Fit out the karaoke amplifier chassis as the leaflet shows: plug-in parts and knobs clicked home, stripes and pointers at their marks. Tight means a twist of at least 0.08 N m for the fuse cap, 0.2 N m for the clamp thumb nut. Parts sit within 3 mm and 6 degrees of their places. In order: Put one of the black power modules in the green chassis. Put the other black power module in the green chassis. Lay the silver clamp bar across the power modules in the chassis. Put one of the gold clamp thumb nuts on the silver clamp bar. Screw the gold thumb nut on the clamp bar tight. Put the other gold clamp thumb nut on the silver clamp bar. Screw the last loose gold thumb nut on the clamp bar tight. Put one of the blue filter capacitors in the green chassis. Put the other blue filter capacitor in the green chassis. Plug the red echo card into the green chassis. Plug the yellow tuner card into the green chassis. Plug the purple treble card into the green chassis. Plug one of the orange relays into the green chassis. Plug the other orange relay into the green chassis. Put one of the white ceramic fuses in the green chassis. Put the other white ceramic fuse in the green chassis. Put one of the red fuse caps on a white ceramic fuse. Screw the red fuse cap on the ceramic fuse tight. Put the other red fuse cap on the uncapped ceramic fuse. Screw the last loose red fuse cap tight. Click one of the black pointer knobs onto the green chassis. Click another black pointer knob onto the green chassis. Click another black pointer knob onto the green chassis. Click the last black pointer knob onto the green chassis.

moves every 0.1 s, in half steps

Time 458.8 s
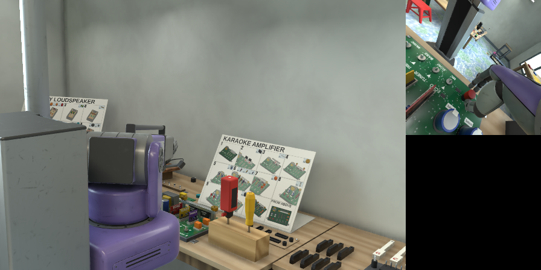C512 R456649642500600500438501421025t515528622i524568622m506568623r491532579l482532570e469593641

Rt500505500m500495500
R502498498500502500500t500505500i500498500m500495500
R502498498500502500500t500500499m500495500
R500498498500506500500t500499499i500498500m500495500
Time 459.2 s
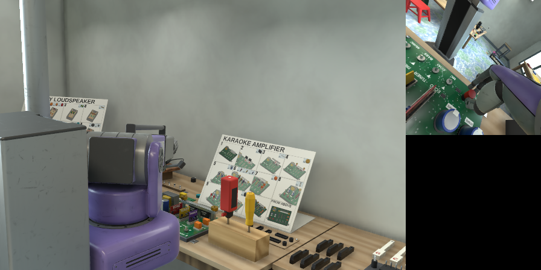C512 R456649642500600500437500422018t515531623i524566622m506562623r491532579l482532570e469593641

R500498498500512500500i500498501m501500500
R500498498500536500500i500498500
R502498498500562500500i500496500m500501499
R502498496500588500500i500495499
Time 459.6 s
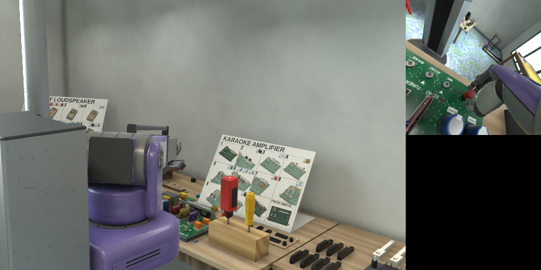C512 R456649642501600500421501439018t515530622i524563623m507562623r491532579l482532570e473593637

R500498496502606500500
R500498498502618500500t500504499i499500500m500497499
R500498500502620500500t501512497i499497500m500493498r500499496l501500498
R500498500502618500500t502519493i498493498m499490496l501499496
